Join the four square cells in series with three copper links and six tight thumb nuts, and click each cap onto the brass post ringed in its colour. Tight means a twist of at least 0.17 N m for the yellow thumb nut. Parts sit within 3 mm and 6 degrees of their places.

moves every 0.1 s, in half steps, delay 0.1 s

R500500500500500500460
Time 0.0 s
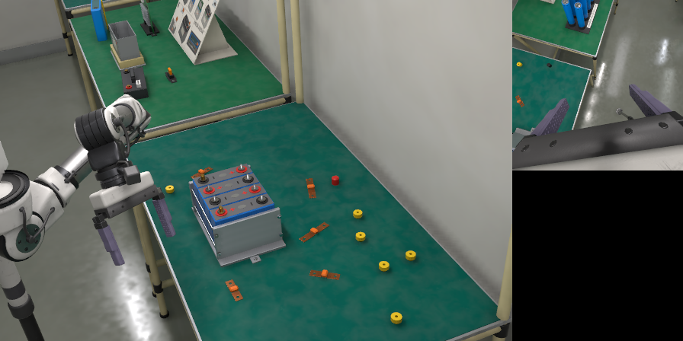C535 R423701480528587460435487425110e399691584

R501500514500498500460
R501500536500492500460
R502500567500488498500
R505500593502484498500
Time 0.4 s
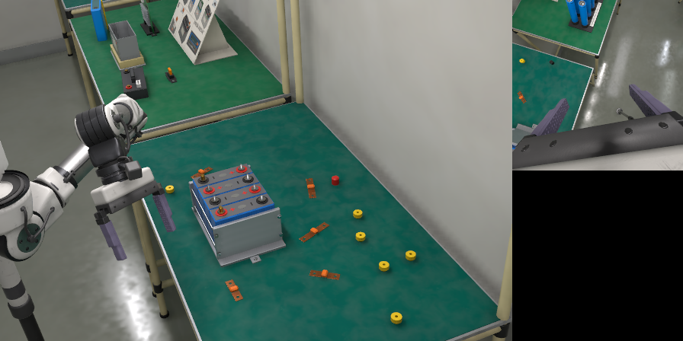C535 R423701485530587461438487423104e397692586

R503500607502480498460
R504500609502478498460
R504504609502478498468e423552536
R504512611502480498500e420552529
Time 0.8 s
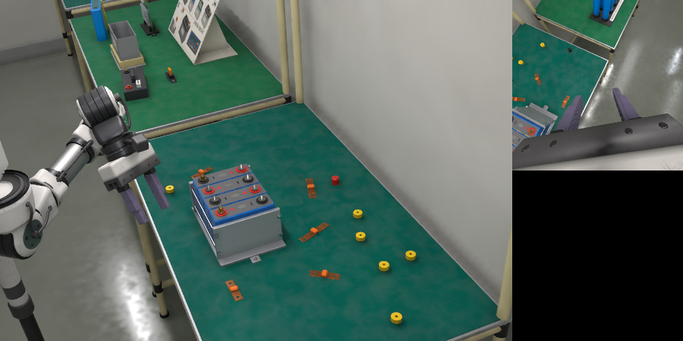C535 R424701508537586466449488415047e380701597

R506522609502480500500e396534529
R505534605502478500500
R502542601502478498500e403552514
R504544601502478498500e396538507
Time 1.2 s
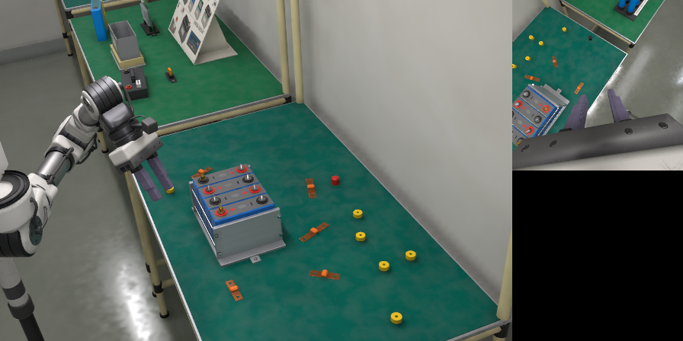C535 R425708534544586474465489407036e355715603

R504546601504478497500e404534499
R502546601504480497500
R502546599502480498500
R504546601502478500500
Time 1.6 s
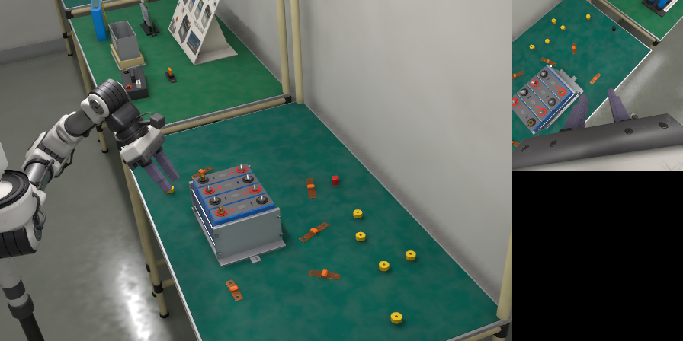C535 R426718556549585482480491403036e337725602

R502546601504478499500
R502544599504480497500
R504544599502480498500
R504546601502478500500
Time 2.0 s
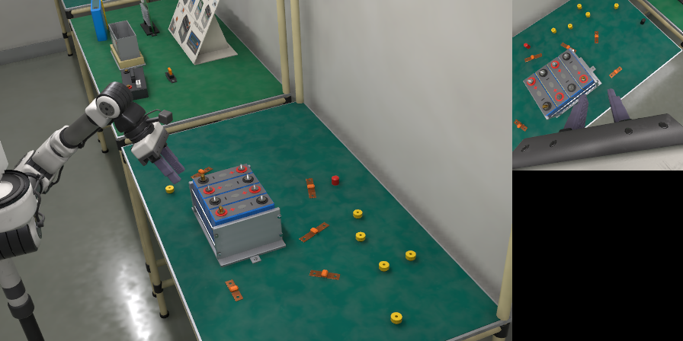C535 R426727578552585491495492400036e328735598

R502546601504478499500
R502546601504478497500
R502546601504478497500
R502546601504480499500
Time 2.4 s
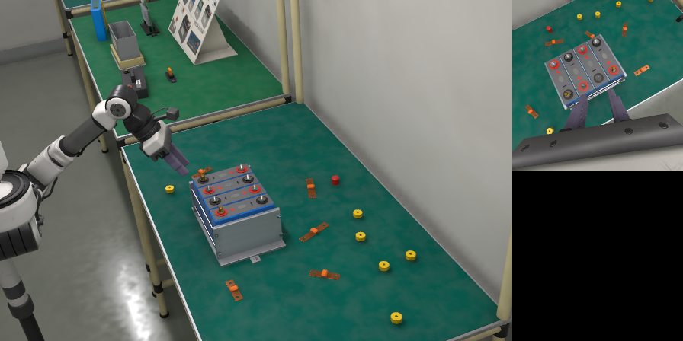C535 R427736597554584499509494401036e323740596

R504544601504480499500
R504544601504478499500
R504546601502478500500
R502546601502478498500
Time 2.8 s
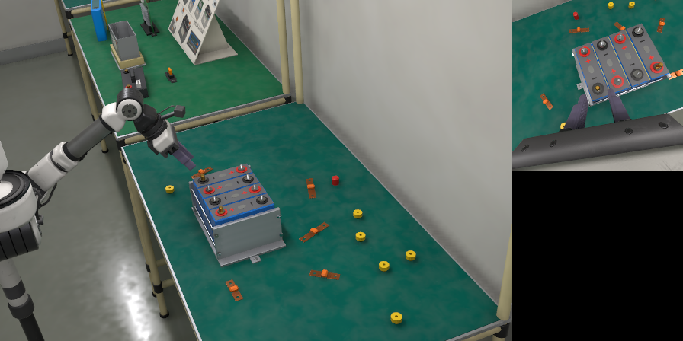C535 R427746619553584509524495403036e322744594

R502544601504478497500
R502544601504478499500
R504544601504480499500
R504544601504480499500
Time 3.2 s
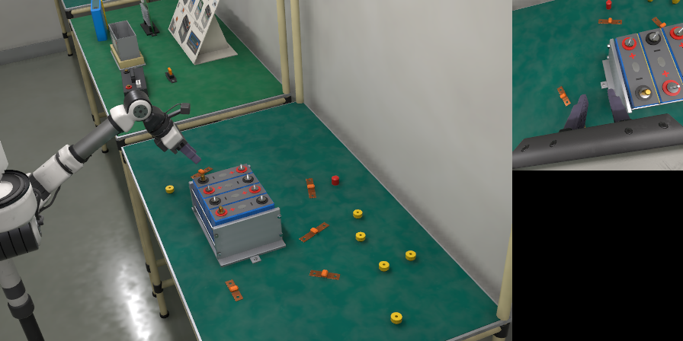C535 R427756641552584518539496408036e323746593

R504546601504478499500
R504546601504478499500
R503550595504478499500
R502558587506476499500
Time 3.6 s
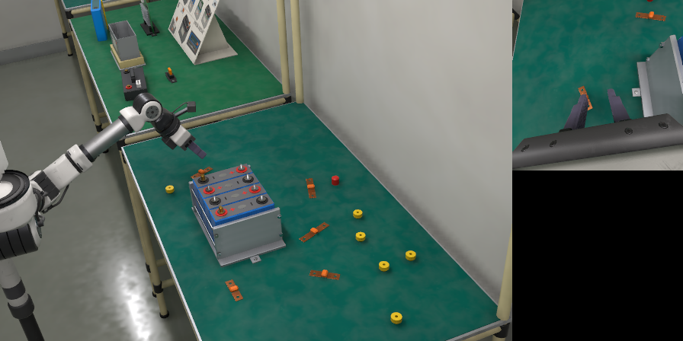C535 R427768666547583529554498416036e331745595

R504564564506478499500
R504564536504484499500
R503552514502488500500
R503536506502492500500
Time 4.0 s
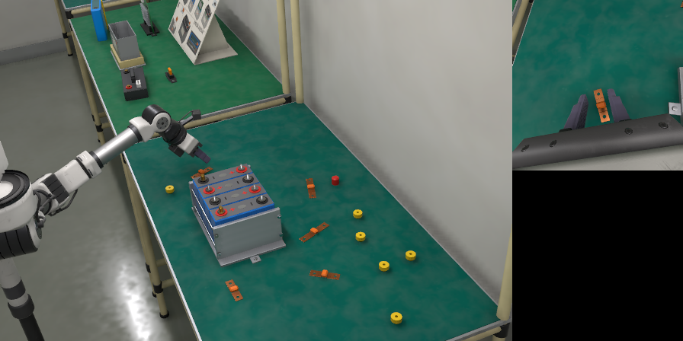C535 R427780675544583536564500423036e335748595

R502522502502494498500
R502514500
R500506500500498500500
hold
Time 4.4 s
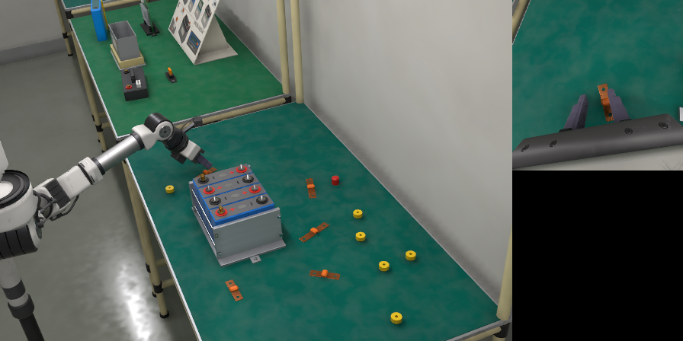C535 R427785675543582538567500425036e335751594

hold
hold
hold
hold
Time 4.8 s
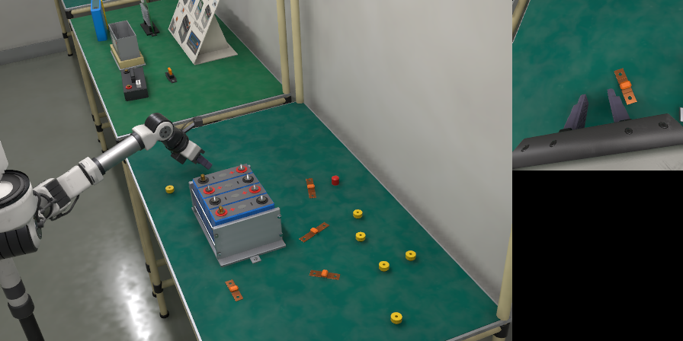C535 R427785675543582538567500426036e335751594

R511498492500494500500
R521496484500488500500
R529498479500486500500e520510498
R529498480500484500500
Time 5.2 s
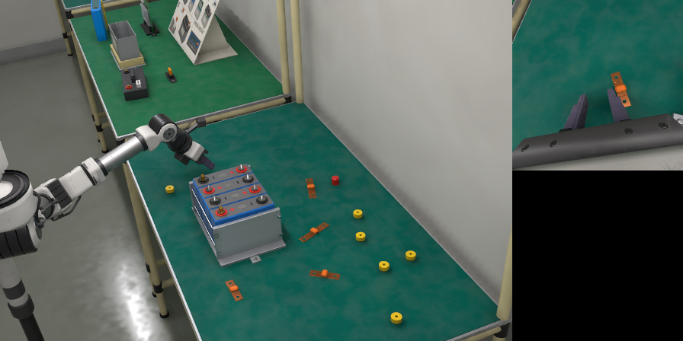C535 R430784673540582541571500430036e336751594

R521498484500486500500
R516496489502492500500
R509498494500496500500
R504500497
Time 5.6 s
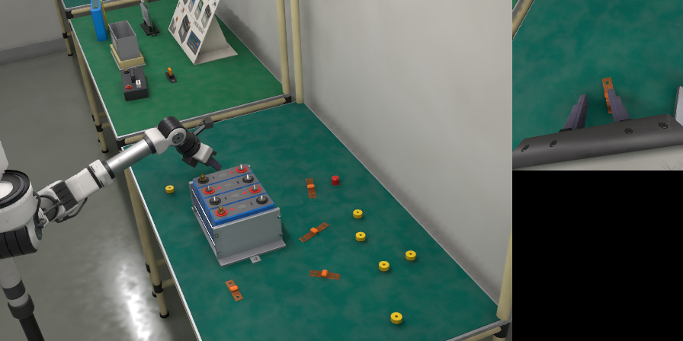C535 R434784670537582544577500436036e340753593

R502500500500498500500
hold
hold
hold
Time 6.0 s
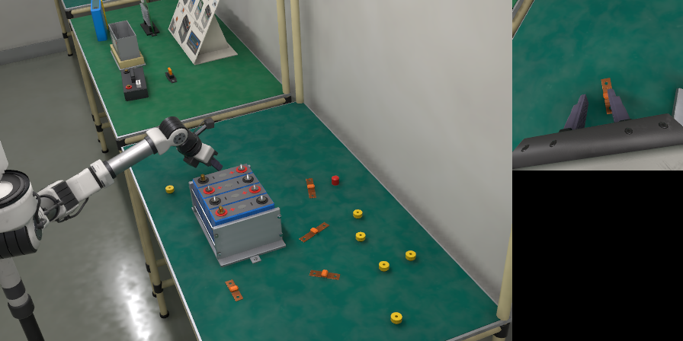C535 R435784670536582544577500437036e340753593

hold
R508500497500502500500
R515502493
R523510492500504500500
R525518493500506500500
R515522495
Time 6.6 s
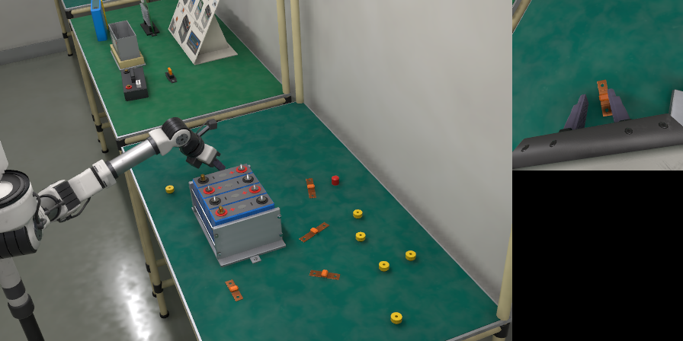C535 R438785669537582544576500435036e342753593

R506520497
R502516500
R500512500
hold
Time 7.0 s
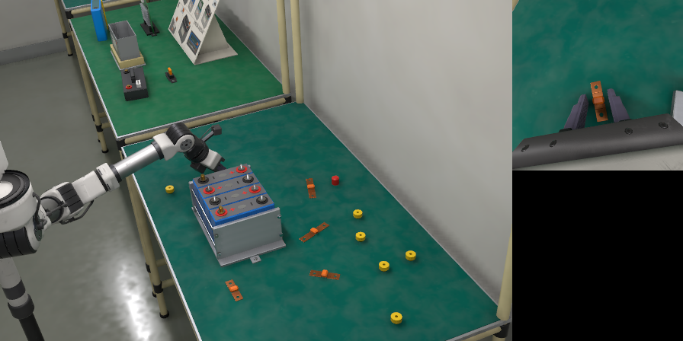C535 R440789668538582543575500434036e343754593

hold
R500500500500500500464
hold
hold
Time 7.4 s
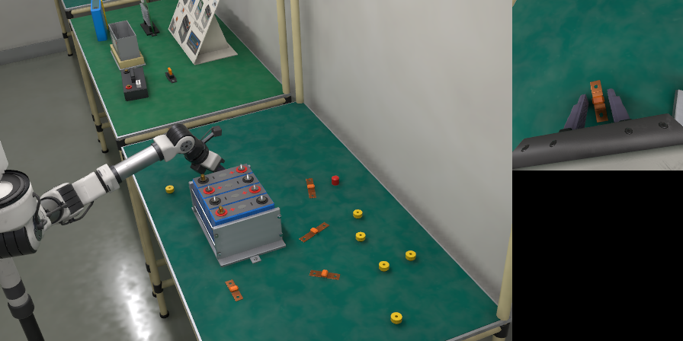C535 R440790668538582543575500434035e343754593

hold
hold
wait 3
R500490500
R500476500500498500500
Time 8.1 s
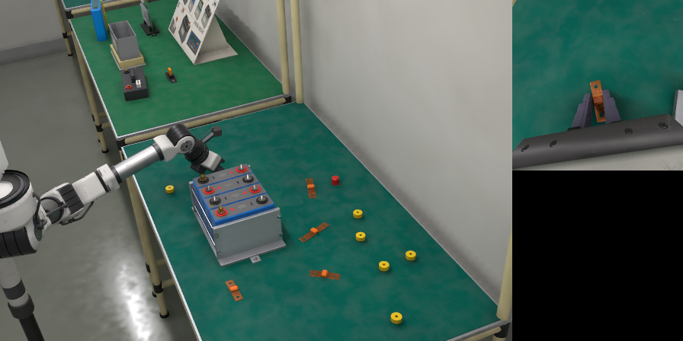C535 R440790668538582543575500434020e343755593

R498456502500490500500
R498438502500478502500
R500420498500470502500
R503412491500464500500
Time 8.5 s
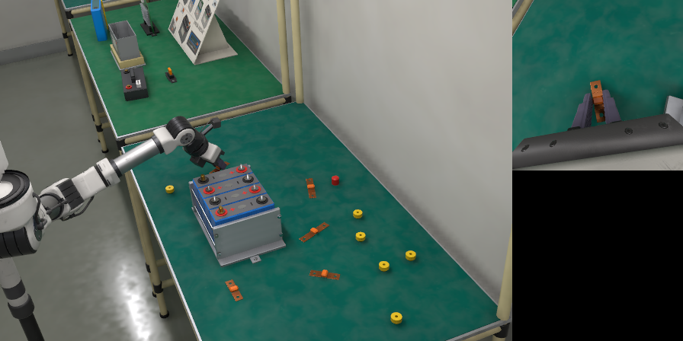C535 R439779668533582547582500443020e345749595

R510416478500462500500
R519426462500462502500
R529434446500462502500
R533440437500462500500e545446514
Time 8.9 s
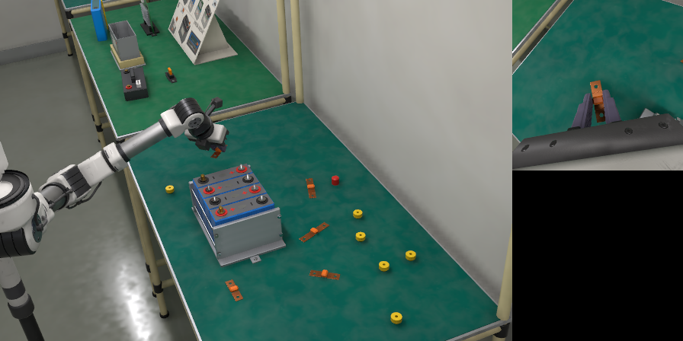C535 R442763664520582553593500464020e351743598

R536444432500464500500e544422518
R534450431500464502500e548410516
R537464426500462502500e558410508
R541478421500462500500e563416499
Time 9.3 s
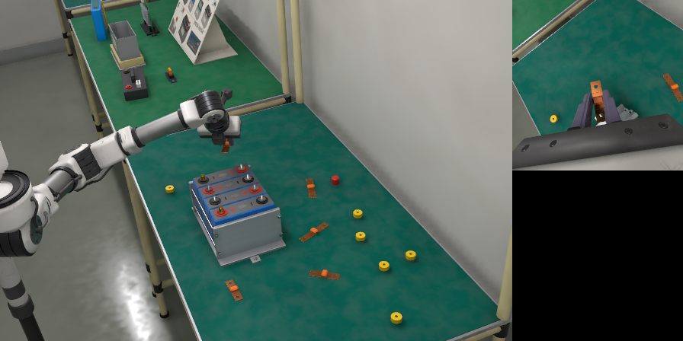C535 R449751649505582557600500491020e361728601

R542490419500462500500e571426489
R539500422498462500500e570436483
R531508437498468500500
R522512455500476500500
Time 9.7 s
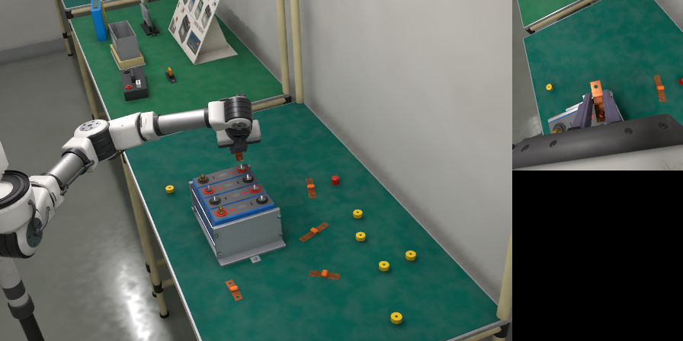C535 R458748632488582556598500519020e375712599

R513514471500484500500
R509510482500488500500
R504508491
R503506495500496500500
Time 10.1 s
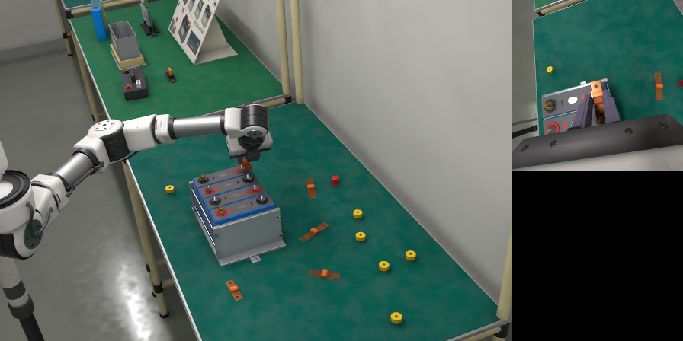C535 R462751625480582554594501533020e383713596

hold
hold
Re492442503
Re492442503
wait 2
R495502495500498500500
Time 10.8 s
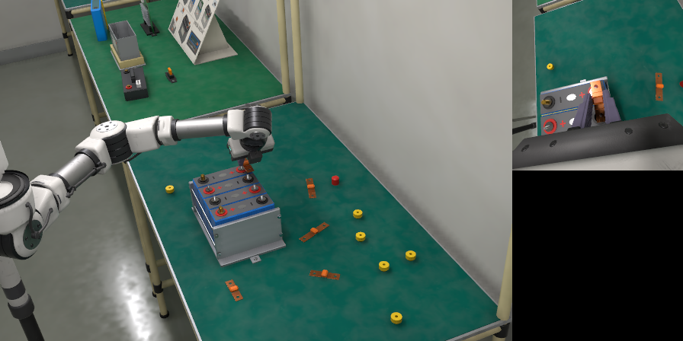C535 R462751624479582554594501535020e384713596

R490504490e491490506
R490506492500498500500e491484506
R495506495e494490503
R500510498
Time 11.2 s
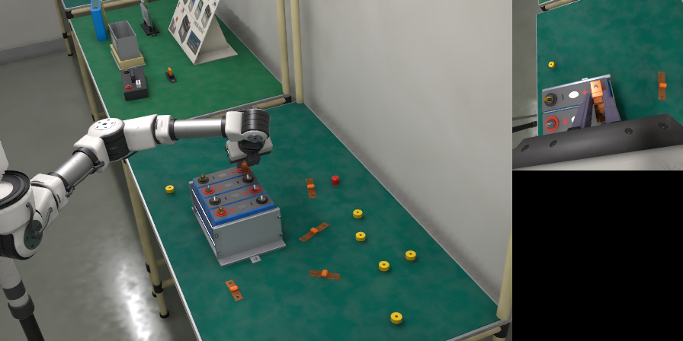C535 R460752623479582554593500536020e383712596

R500512500
R500512500
R498512500
R498512500
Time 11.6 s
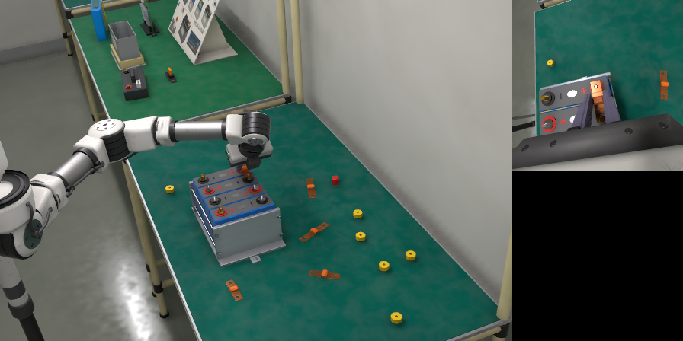C535 R460755622479582553593500536020e383712596

R500510500
R500510500
R500510500
hold
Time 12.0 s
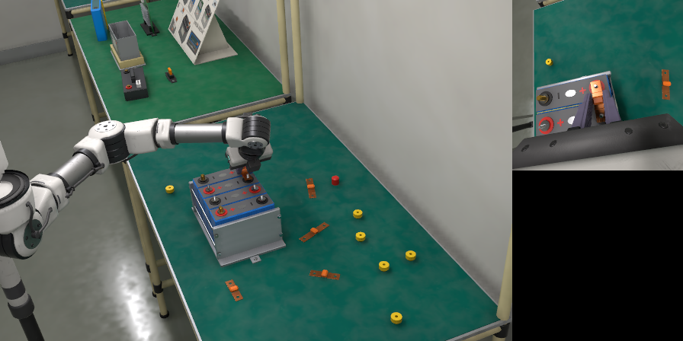C535 R460757622479582554593500536020e383713596

hold
R500506500500500500510
R500506500500500500508
hold
hold
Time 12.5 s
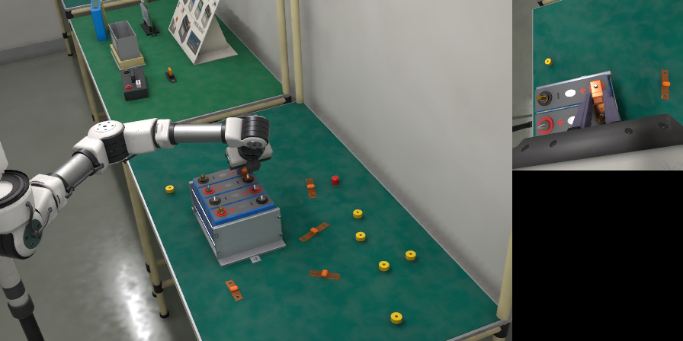C535 R460757622479582554593499537020e382713596

hold
R500500500
hold
hold
R500488500e500480502
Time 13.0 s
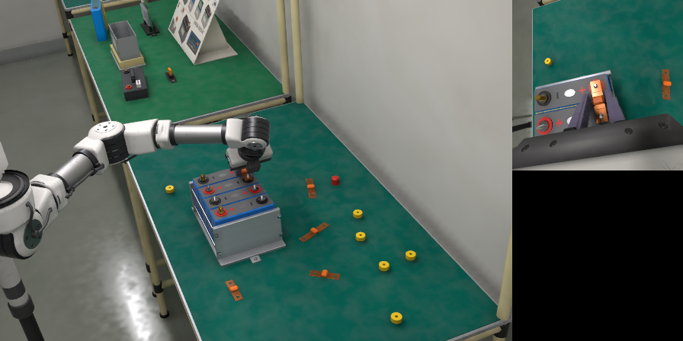C535 R460758622479582554593500536028e383714596

R500476500500502500509
R505470495500512500500e492448501
R512476488498522500500e490444502
R520476478500530500500e489438498
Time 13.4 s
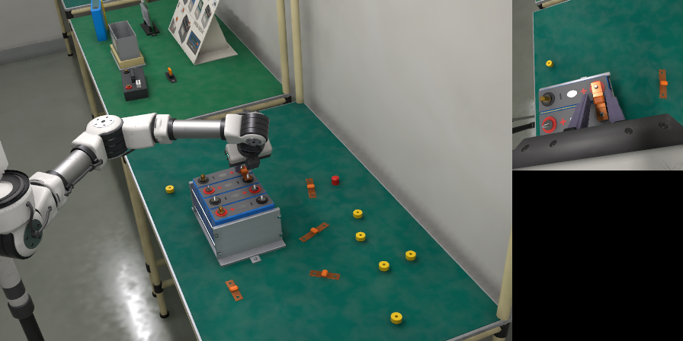C535 R461754622481582554594500533028e382707597

R527482469500536500500e491450497
R532488462500538500500
R535494457498538500500
R536498453498538500500
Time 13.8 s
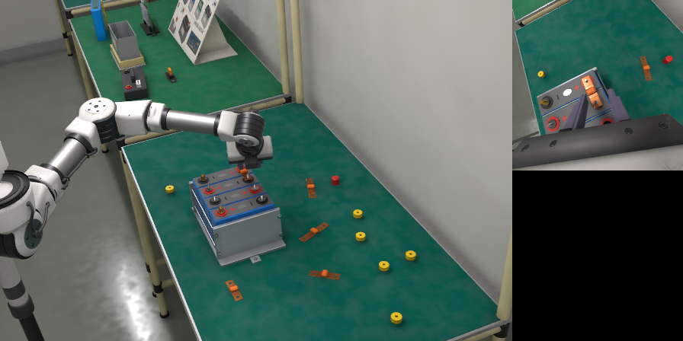C535 R467750614497582558600500505037e380697596

R538498450500538498500
R540500450500538498500
R540500450500538500500
R539500448500538500500
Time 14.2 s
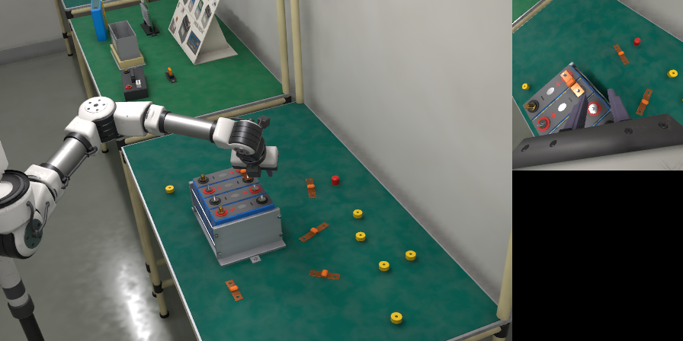C535 R475749604514582556597500476037e381697596

R539500448498538500500
R537500448498538500500
R537500448500538498500
R537502448500538498500
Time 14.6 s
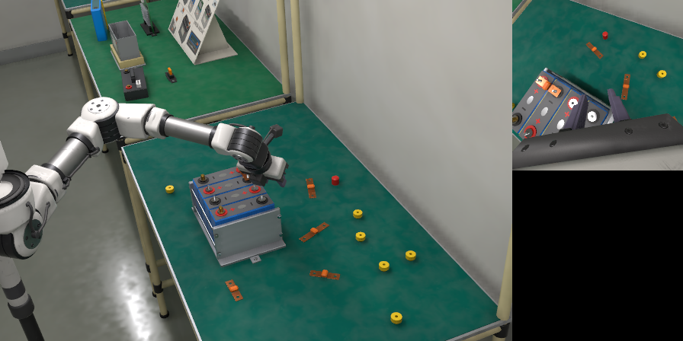C535 R483749594527582551588501453037e383697595

R537504448500538500500
R535508449500538500500
R534514451498538500500
R530522454498538500500
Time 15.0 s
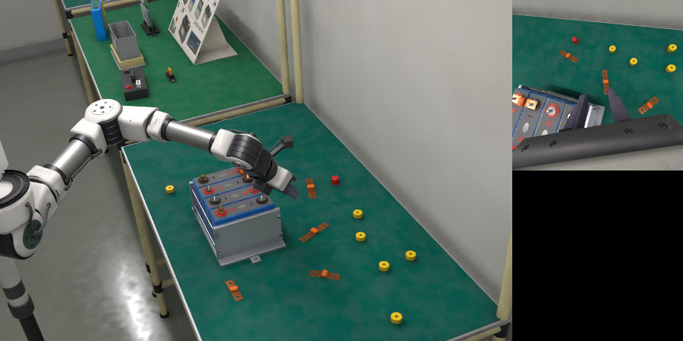C535 R492751581542582540569501427037e385699594

R529530458500538500500
R525538459500538498500
R525540461498538498500
R523542461498538500500
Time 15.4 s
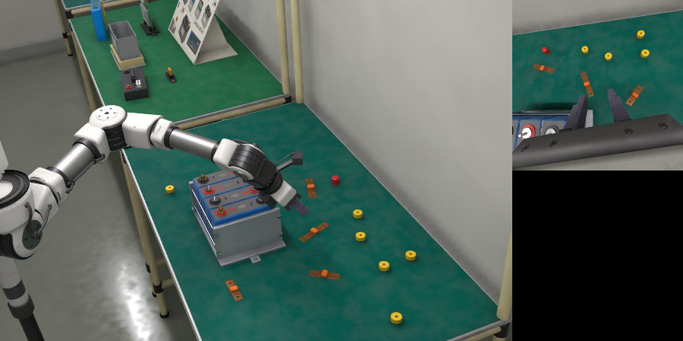C535 R497757573550582528548501412037e386703594

R523544461500540500500
R523546461500540498500
R521544462500538498500
R521544462500538500500
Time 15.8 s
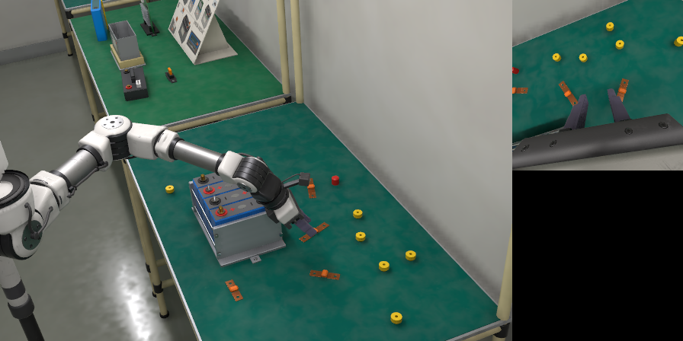C535 R503766565556582512521500402037e387710594

R522544464500538500500
R520546464498538500500
R516546467498536500500
R511540474500532500500
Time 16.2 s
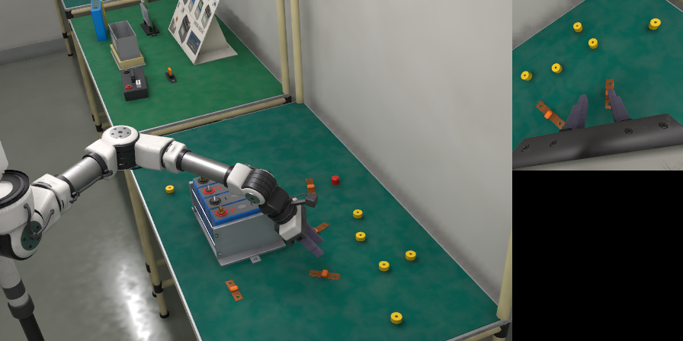C535 R507776557557582496492500400037e391716592

R509532482500526498500
R506522489500518498500
R503514493500510500500
R501508496500506500500
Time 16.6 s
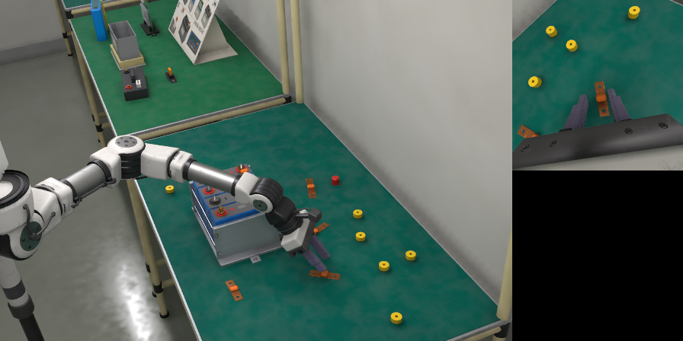C535 R509783553555582484473500404037e392722591

R500506498500504500500
hold
R500500500
hold
